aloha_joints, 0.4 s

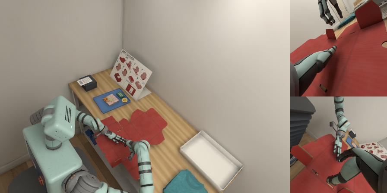R joints 47 52 -36 116 108 -82 -3, 422 -102 893, 0 6 -100, 10 99 6, 57, tips 13 5 105, 18 73 105, 4 76 105. L joints 35 47 -53 119 49 -53 45, 409 58 778, 0 -24 -97, -72 67 -17, 25, tips 46 -87 63, 22 -121 82, 4 -129 85. Torso joints 216. Base. Camera 4 -562 2012, 52 48 -70, 75 -65 11
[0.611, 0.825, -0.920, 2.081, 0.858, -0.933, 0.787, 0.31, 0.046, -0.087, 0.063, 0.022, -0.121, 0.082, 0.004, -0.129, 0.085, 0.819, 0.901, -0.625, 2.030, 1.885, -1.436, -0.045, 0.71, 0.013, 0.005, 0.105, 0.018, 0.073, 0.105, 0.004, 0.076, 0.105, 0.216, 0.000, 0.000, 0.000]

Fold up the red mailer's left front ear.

[0.634, 0.821, -0.937, 2.066, 0.898, -0.971, 0.800, 0.12, 0.046, -0.088, 0.063, 0.022, -0.120, 0.082, 0.000, -0.110, 0.101, 0.850, 0.719, -0.765, 1.883, 1.703, -1.421, -0.065, 0.70, 0.013, 0.005, 0.105, 0.018, 0.074, 0.105, 0.004, 0.074, 0.105, 0.215, 0.000, 0.000, 0.000]
